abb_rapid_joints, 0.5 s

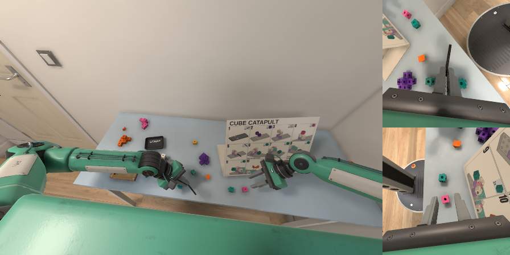R joints 50 73 -84 123 97 -49 -59, 366 -238 869, -12 58 -81, 99 11 -7, 32. L joints 49 50 -91 131 54 -48 118, 331 56 855, -1 -59 -81, -60 65 -47, 4. Torso joints 701. Base. Head 6 50. Camera 130 7 1487, 64 7 -77, 11 -99 0
T_ROB_R: MoveAbsJ [50.2,73.2,-84.4,123.0,96.6,-48.9,-59.4], vmax, fine, tool0;
T_ROB_R: g_MoveTo 31.7;
T_ROB_L: MoveAbsJ [48.5,49.6,-90.8,130.6,53.8,-47.8,118.0], vmax, fine, tool0;
T_ROB_L: g_MoveTo 4.5;
Set_torso [700.8];
Set_base [0.0,0.0,0.0];
Set_head [6.3,50.0];

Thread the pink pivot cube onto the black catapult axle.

T_ROB_R: MoveAbsJ [42.0,73.5,-83.3,113.8,114.1,-44.5,-89.8], vmax, fine, tool0;
T_ROB_L: MoveAbsJ [54.5,55.6,-98.9,134.7,45.7,-42.1,84.5], vmax, fine, tool0;
T_ROB_L: g_MoveTo 0.3;
Set_base [0.0,-0.1,0.0];
